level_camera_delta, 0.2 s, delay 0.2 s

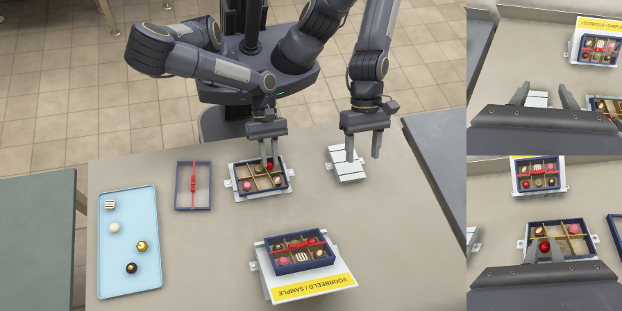R 128 800 381, 15 62 -77, -98 0 -19, 22. L 354 704 356, 12 74 -66, -98 -1 -18, 60. Camera 851, 2 89 45, 100 -3 0

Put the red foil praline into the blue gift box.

R509501502500500500498 L500500500
